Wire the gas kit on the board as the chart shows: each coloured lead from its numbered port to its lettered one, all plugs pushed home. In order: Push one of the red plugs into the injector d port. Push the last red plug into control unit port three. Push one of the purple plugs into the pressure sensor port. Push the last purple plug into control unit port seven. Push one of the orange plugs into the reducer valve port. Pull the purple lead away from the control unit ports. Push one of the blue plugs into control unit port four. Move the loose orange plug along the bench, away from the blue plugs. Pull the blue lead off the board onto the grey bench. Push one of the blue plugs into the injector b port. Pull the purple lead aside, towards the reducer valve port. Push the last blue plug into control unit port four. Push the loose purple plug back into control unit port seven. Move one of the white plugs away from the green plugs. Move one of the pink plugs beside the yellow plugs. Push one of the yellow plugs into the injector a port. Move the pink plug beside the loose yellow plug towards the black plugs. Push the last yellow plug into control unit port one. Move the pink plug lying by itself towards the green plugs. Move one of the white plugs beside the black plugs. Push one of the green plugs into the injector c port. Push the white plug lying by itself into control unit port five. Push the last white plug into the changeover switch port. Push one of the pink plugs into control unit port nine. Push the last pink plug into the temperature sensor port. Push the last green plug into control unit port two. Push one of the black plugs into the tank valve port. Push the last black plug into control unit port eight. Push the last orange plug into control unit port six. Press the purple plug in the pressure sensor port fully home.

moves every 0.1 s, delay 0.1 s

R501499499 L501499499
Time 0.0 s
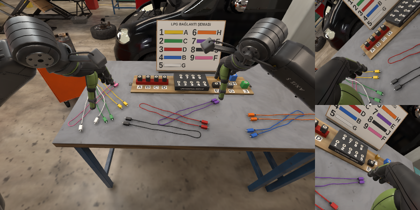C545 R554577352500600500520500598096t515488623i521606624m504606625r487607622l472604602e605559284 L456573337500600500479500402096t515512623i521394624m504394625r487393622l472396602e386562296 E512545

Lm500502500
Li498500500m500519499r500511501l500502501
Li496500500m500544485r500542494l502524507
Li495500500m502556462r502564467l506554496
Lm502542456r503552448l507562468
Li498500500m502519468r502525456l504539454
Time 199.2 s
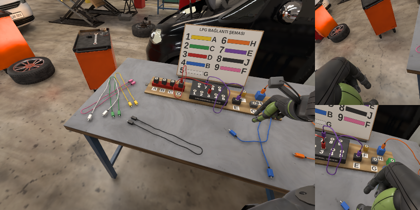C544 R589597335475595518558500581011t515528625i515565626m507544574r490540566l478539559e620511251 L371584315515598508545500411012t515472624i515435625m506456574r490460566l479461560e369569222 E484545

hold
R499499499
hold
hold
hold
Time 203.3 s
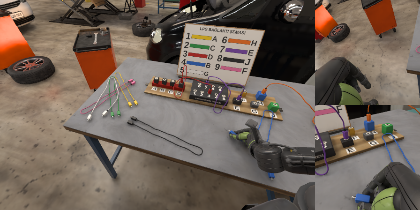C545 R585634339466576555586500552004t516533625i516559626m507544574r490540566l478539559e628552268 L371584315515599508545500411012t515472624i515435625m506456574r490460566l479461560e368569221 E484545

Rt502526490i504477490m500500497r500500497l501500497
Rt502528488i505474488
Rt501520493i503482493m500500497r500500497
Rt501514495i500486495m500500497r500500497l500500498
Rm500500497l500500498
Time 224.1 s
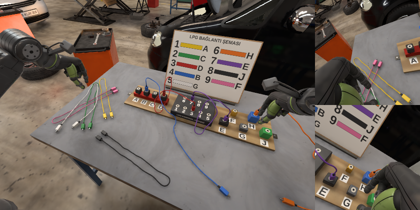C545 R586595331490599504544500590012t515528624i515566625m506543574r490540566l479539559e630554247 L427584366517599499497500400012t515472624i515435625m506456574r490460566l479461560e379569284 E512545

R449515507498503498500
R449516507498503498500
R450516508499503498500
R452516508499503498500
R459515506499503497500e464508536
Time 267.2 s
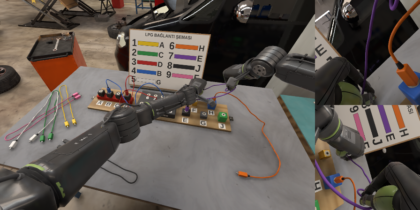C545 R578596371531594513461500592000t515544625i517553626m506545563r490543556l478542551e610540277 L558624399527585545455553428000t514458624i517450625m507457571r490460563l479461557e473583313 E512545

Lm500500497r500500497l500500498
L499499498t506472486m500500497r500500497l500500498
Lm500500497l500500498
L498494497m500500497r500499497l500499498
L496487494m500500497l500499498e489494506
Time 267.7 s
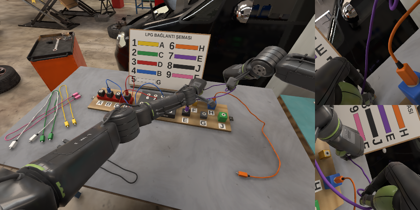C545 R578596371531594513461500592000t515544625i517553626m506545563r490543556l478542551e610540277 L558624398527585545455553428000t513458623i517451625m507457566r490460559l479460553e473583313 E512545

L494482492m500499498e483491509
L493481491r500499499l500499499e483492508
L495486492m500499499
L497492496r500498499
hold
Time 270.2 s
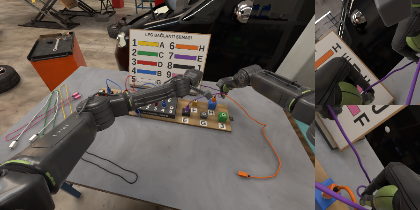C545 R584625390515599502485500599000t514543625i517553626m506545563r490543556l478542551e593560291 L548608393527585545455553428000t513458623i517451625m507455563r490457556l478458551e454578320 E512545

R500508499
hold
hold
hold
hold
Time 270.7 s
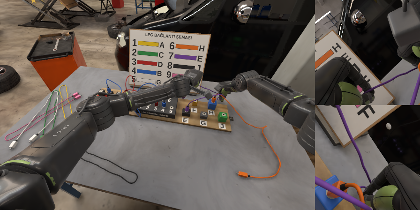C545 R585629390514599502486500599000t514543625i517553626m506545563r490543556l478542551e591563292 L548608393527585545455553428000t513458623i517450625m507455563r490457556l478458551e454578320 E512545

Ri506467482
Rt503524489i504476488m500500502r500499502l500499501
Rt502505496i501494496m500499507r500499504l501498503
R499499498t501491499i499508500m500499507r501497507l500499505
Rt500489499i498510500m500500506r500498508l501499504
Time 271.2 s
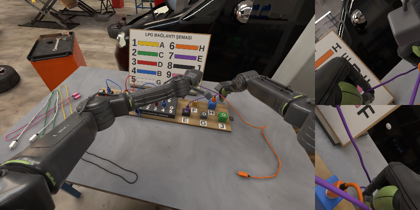C545 R585629390514599502486500599000t515542625i517553626m506544565r490542558l478541552e591563292 L548608393527585545455553428000t513458623i517450625m507455563r490457556l478458551e454578320 E512545

Rt501488499i498512500m500500506
Rt500491500i498509500m500499504r500501503l500500502
Rt500494500i498507500m500500502r500501501l500500502
R500497498t500498500i499505500l500499503
R500490498t501509498i501494498m500500499r500500499l501499501
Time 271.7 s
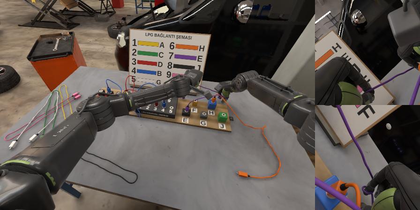C545 R585630390514599502486500599008t515530624i516562625m506543574r490540566l478540557e591563292 L548608393527585545455553428000t513458623i517450625m507455563r490457556l478458551e454578320 E512545

R499481498t502520494i503483495m500500497r500500497l501500498
R498477498t503529489i505475490
R498477498t502523490i504479490m500500497r500500497
R498476499t501515494i503487494m500500497r500500497l500500498
R498477498t501510496i502490496m500500497l500500498
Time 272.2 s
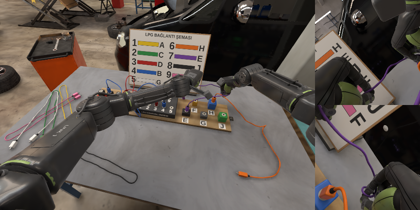C545 R585621390514599502487500599000t517543621i517552622m506544571r490540563l479540556e593558291 L548608393527585545455553428000t513458623i517451625m507455563r490457556l478458551e453578320 E512545

R499477498t500507498i500493498m500500497r500500497l500501498e500486501
R499478498t499503499i497497499m500500497r500500497l501501498e499489502
R499485499t500500501i499499500m500500497l501501498e498494501
Rt500499501i500501501m500500497r500501497l500501498
Rt500497501i500502501m500501498r500501499
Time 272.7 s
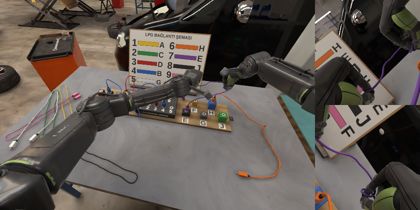C545 R585611390514599502487500599000t516543621i517553623m506544566r490540559l479541553e595552291 L548608393527585545455553428000t513458623i517451625m507455563r490457556l478458551e454578320 E512545

Rt500498501i500502501m500501500r500502500l500500501
Rt500497501m500500502r500501502
Ri499502501m500499504r500500503l500499503
Rt500498501i499502501m500499504r500499503l500499503
R499498498i499502501m500500502l500500502
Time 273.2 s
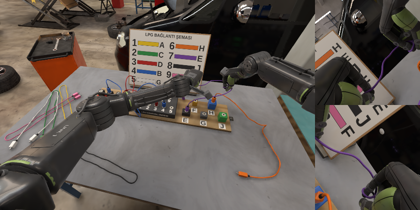C545 R585611390514599502487500599000t515539623i517556624m506544567r490542559l479541554e594552291 L548608393527585545455553428000t513458623i517451625m507455563r490457556l478458551e453578320 E512545

R498495497501501502500t499491501i499508501m500500502r500500502l500500502
R497491497502502504500t500478501i499521501m500500502r500500502
R497490496503503504500t500470500i499528500l500500502
R497491496502503505500t500473499i500525499m500500502r500500502
R498491496502503505500t500479498i500519498m500500504l500500502
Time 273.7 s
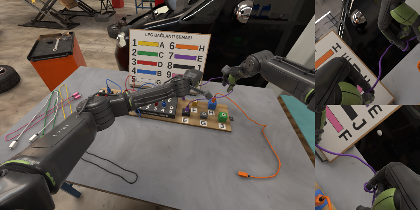C545 R584609389509599504489497599024t515520625i515575626m506544570r490541563l478540557e597551289 L548608392527585545455553428000t513458623i517451625m507455563r490457556l478458551e453578320 E512545

R497491496502503505500t500486498i501513498r499500502
R497491496502502504500t499489499
R497491496502502504500l501499501
R498490496502503505500r500499501
R498491496502503505500t499497500i499500500
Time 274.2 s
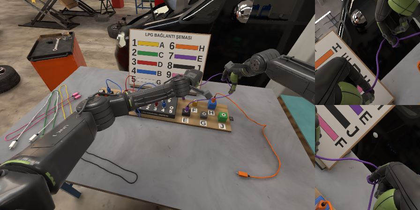C545 R583605388501600507495493600050t516502624i516591625m506544574r490541565l478540559e601550286 L548608393527585545455553428000t513458623i517451625m507455563r490457556l478458551e454578320 E512545

R497491496502503505500t500506501i500492501m500500499l500500499
R497491496502503505500t500512501i500486501m500500497r500500497l500500497
R497491496502503504500t501515500i501484500
R497491496502503504500t500510500i500490500m500500497r500500497
R497491496502503505500t500507499i500494499m500500497r500500497l501501498
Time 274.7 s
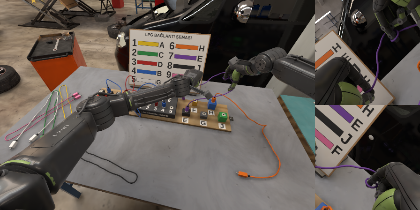C545 R581600387492599511501489599034t516511625i516578626m506544572r490540564l478540557e605549283 L548608393527585545455553428000t513458623i517451625m507455563r490457556l478458551e453578320 E512545

R497491497502502505500t500504499i500496499m500500497l501501498
R497494498502501503500t499495500i499510500m500500504r500501503l501499503
R498497498t500488500i499520500
Ri499522500l500499504
Ri500516499r500500502
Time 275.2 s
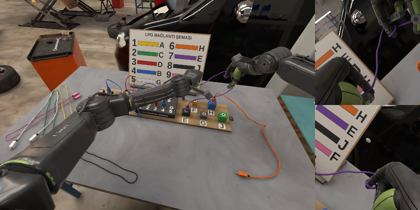C545 R581597386486598515505486599034t515513624i515581625m507544573r490540564l479539558e607549281 L548608393527585545455553428000t513458623i517451625m507455563r490457556l478458551e453578320 E512545

Rt500496500i500509499
Ri499505499
Rt499497500i499502499
Ri499500500
R500498499500501501500i499499500
R505496498501502506500i499498500
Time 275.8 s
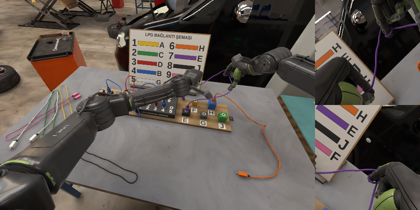C545 R580598386486598514505486599048t515506624i515594625m506544574r490540566l479539560e607549281 L548608393527585545455553428000t513458623i517451625m507455563r490457556l478458551e454578320 E512545

R510495497502504512500i499498500
R513495497502505515500i499498500
R514494497502505516500
R515493497503505516500e508509493
R515494497503505516500e507509493
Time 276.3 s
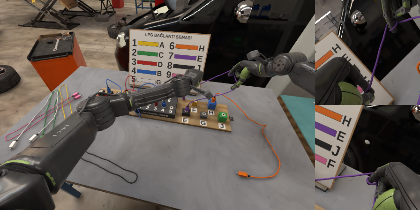C545 R584596385465592518515486598046t515505624i516587626m506544574r490540566l479539560e611553278 L548608392528585545455553428000t513458623i517450625m507455563r490457556l478458551e454578320 E512545

R515494497502506516500
R515494497502506516500
R515495496502506516500i498504500
R514495496503505515500t499500501
R509496498502503509500t500501500
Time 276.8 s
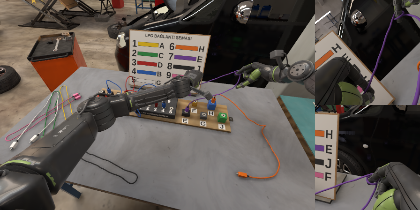C545 R590594384442577525527489596046t515504624i515588626m506544574r490540566l479539560e615559273 L548609392527585545455553428000t513458623i517450625m507455563r490457556l478458551e454579320 E512545

hold
Ri499503499
R500497499
hold
hold
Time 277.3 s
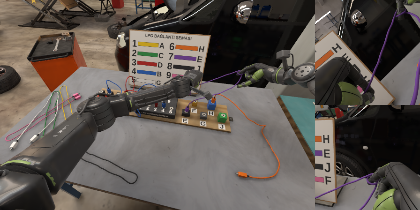C545 R592594384438574527529490595045t515505624i515588626m506544574r490540566l479539560e615561272 L548609393527585545455553428000t513458623i517450625m507455563r490457556l478458551e454579320 E512545

hold
R495495499498501493500t500497500i499506499
R490492498495500486500t500486500i499519498
R487490498493499483500t500483499i500524495
R487492498493499483500i501520493
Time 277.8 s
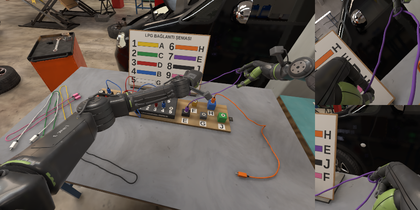C545 R590593384448583523527491596061t515497625i514601625m506544574r490540566l479539560e615557273 L548609393527585545455553428000t513458623i517450625m507455563r490457556l478458551e453579320 E512545

R487493499493499483500i502511495e488477512
R487493498493499482500i501506497
R486493498493499482500i500498501
R486492498494499483500i500495502
R486494499494499483500i500494502
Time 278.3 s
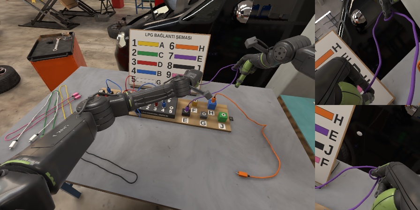C545 R585589383477597510523495597074t515488623i515610622m506544574r490540566l479539560e609544279 L548608393527585545455553428000t513458623i517451625m507455563r490457556l478458551e453578320 E512545

R487494499493499483500
R487494498493499483500
R487494498494499484500
R491496498496500490500
hold
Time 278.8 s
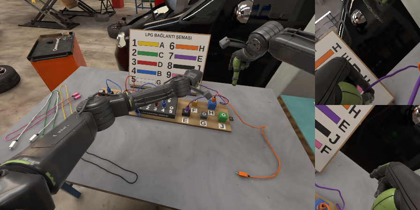C545 R580587382507600499521500598072t515488623i515605623m506544574r490540566l479539560e599537286 L548608393527585545455553428000t513458623i517451625m507455563r490457556l478458551e454578320 E512545

R500499499500500499500
hold
hold
hold
hold
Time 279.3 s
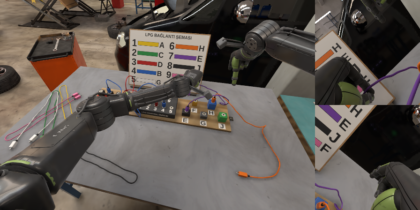C545 R580587382509600498521500598072t515488623i515605623m506544574r490540566l479539560e598536287 L548608393527585545455553428000t513458623i517451625m507455563r490457556l478458551e453578320 E512545

hold
hold
hold
hold
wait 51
L499492498
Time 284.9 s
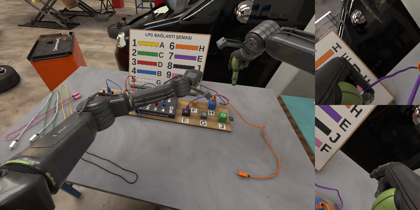C545 R580587382509600498521500598072t515488623i515605623m506544574r490540566l479539560e598536287 L548608393527585545455553428000t513458623i517451625m507455563r490457556l478458551e454578320 E512545

L499483497
L498472497498499501500
L498465496496498502500e501475507
L494461495494496503500e501469508
L487463494492494504500
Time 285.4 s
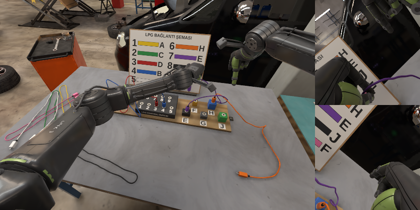C545 R580587382509600498521500598072t515488623i515605623m506544574r490540566l479539560e598536287 L548598391525587543455550426000t512458623i517451625m507455563r490457556l478458551e453572322 E512545

L475473494492494505500
L464484494491495505500
R498498499 L457494494491494504500
L457499495491494504500
L467502496493496503500
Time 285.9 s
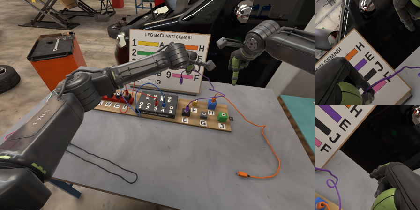C545 R580586382509600498521500598072t515488623i515605623m506544574r490540566l479539560e598536287 L533586388514594531460534415000t512458623i517451625m507455563r490457556l478458551e444562324 E512545

L480501497495497502500
L491500498e496496500
L497499499499499501500
L499499499
hold
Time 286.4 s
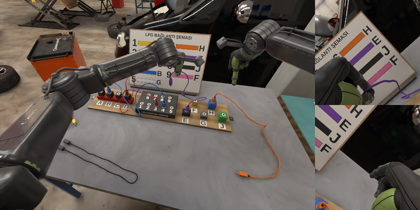C545 R580586382509600498521500598072t515488623i515605623m506544574r490540566l479539560e598536287 L523588387509597524464526411000t512458623i517451625m507455563r490457556l478458551e438561324 E512545

hold
hold
hold
L500499499
hold
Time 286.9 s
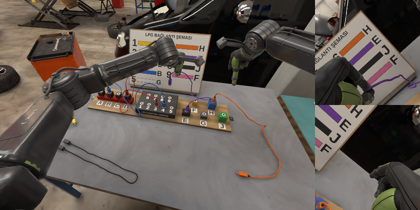C545 R580586382509600498521500598072t515488623i515605623m506544574r490540566l479539560e598536287 L523587387509597524464526410000t512458623i517451625m507455563r490457556l478458551e439561324 E512545

hold
hold
hold
hold
hold
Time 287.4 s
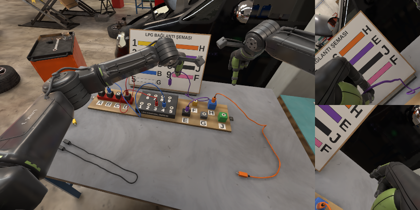C545 R580586382509600498521500598072t515488623i515605623m506544574r490540566l479539560e598536287 L523588387509597524464526410000t512458623i517451625m507455563r490457556l478458551e439561324 E512545

hold
hold
hold
hold
hold
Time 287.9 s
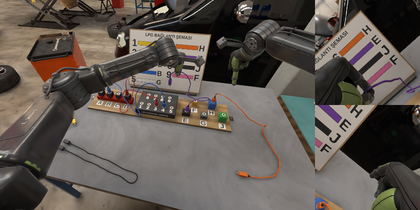C545 R580586382509600498521500598072t515488623i515605623m506544574r490540566l479539560e598536287 L523588387509597524464526410000t512458623i517451625m507455563r490457556l478458551e439561324 E512545

hold
hold
hold
hold
hold
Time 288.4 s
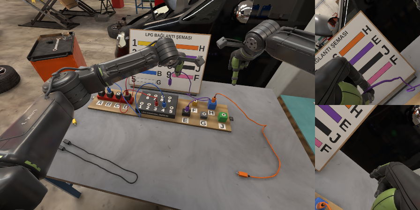C545 R580586382509600498521500598072t515488623i515605623m506544574r490540566l479539560e598536287 L523588387509597524464526410000t512458623i517451625m507455563r490457556l478458551e439561324 E512545

hold
hold
hold
hold
hold
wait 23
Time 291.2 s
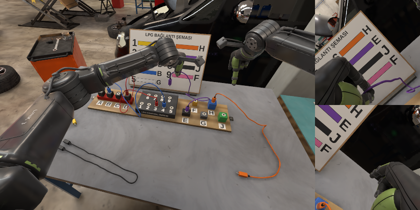C545 R580586382509600498521500598072t515488623i515605623m506544574r490540566l479539560e598536287 L523588387509597524464526410000t512458623i517451625m507455563r490457556l478458551e439561324 E512545

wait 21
L491509502498500501500
L482519506496500501500
L479524507495500501500
L479524506495500502500
L479523506495500502500
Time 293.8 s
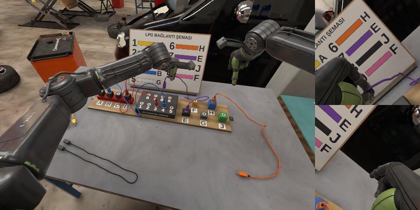C545 R580586382509600498521500598072t515488623i515605623m506544574r490540566l479539560e598536287 L516596390507598518463520409000t512458623i517451625m507455563r490457556l478458551e436563323 E512545

L481522506495500502500
L488519503
L496515500
L500513499
L501513498
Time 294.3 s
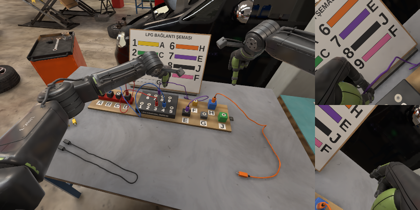C545 R580586382509600498521500598072t515488623i515605623m506544574r490540566l479539560e598536287 L510607392505599513463514408000t512458623i517451625m507455563r490457556l478458551e432568322 E512545

L505511497e505503500
L509508497
L512507496
L512509496
L512508496
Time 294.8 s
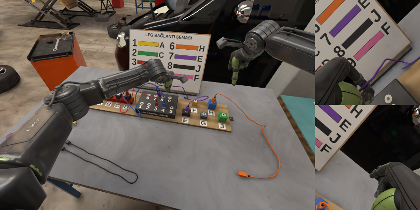C545 R580586382509600498521500598072t515488623i515605623m506544574r490540566l479539560e598536287 L514613391505599513463514408000t512458623i517451625m507455563r490457556l478458551e435570322 E512545

L511508496
L510507496
L509505496
L510505496
L510505496
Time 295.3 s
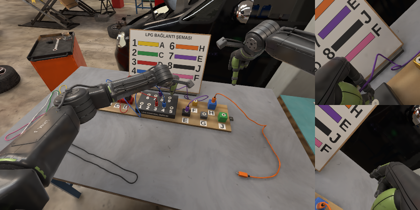C545 R580586382509600498521500598072t515488623i515605623m506544574r490540566l479539560e598536287 L520617389505599513463514408000t512458623i517451625m507455563r490457556l478458551e440573322 E512545

L509506496
L509506496
L509506496
L508505497i506528484
L505502497t505483492i503517491m500500503r500501502l500501501
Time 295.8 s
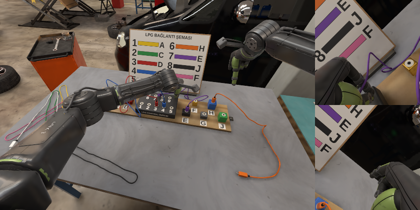C545 R580586382509600498521500598072t515488623i515605623m506544574r490540566l479539560e598536287 L525621388505599513463514408000t512458623i517451625m507455563r490457556l478458551e445575321 E512545

Lt503505499i499494499m500501506r500501504l501503503
Lt503521501i498475501m499499508r501503507l501502507
Lt502522502m500500506r500502508
Lt500518502m500499504l500500504
Lt500507500m500500502l500500502
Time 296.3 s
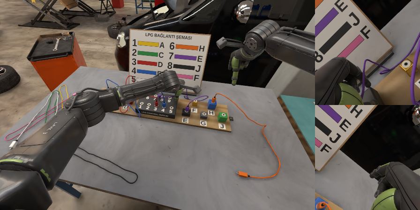C545 R580586382509600498521500598072t515488623i515605623m506544574r490540566l479539560e598536287 L526622387505599513463514408019t515476625i515429626m506455571r490460564l479461558e446575321 E512545

Lt500504500m500500502
hold
Lt500503500
Lm500501501
hold
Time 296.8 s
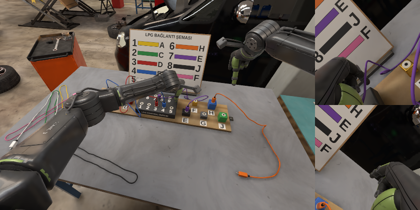C545 R580586382509600498521500598072t515488623i515605623m506544574r490540566l479539560e598536287 L526622387505599513463514408025t515480624i515426626m507456573r490460566l478461559e446575321 E512545

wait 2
L499498499
L499491499
L500482499
L500477499t500499500e501487504
L499478499
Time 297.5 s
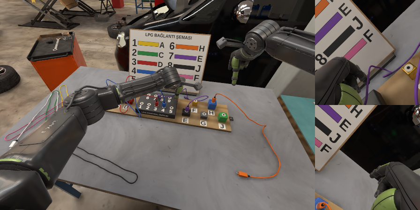C545 R580586382509600498521500598072t515488623i515605623m506544574r490540566l479539560e598536287 L526617387505599513463514408026t515482624i515426626m506456574r490460566l478461559e446574322 E512545

L499478500
L499478499
L499478499
L500478499
L500478499
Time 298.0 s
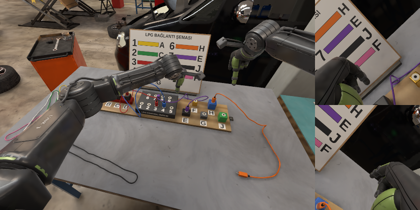C545 R580586382509600498521500598072t515488623i515605623m506544574r490540566l479539560e598536287 L526606387505599513463514408025t515481624i515426626m506456574r490460566l478461559e445568323 E512545

L500480499
L499487499
hold
hold
hold
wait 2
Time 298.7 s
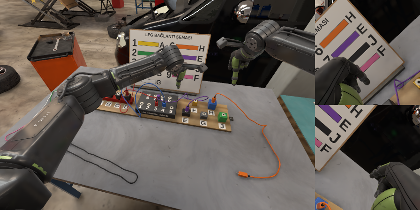C545 R580586382509600498521500598072t515488623i515605623m506544574r490540566l479539560e598536287 L526599387505599513463514408025t515481624i515426626m506456574r490460566l478461559e446564324 E512545

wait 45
R493501496501500500500t500504501i500488502 L492497497499499500500t500495500i500507499
R485503493502500500500e500497499 L484496496499498499500
R472506488504500500500i500490501e501496498 L471494493498497498500i500506500
R461508484505500500500t500506500i500493500e500497500 L459493491498496499500t500496500i500504500e464498498
R455511482505499500500t500506500i500494500e496499502 L453492489498495499500t500496500e459497494
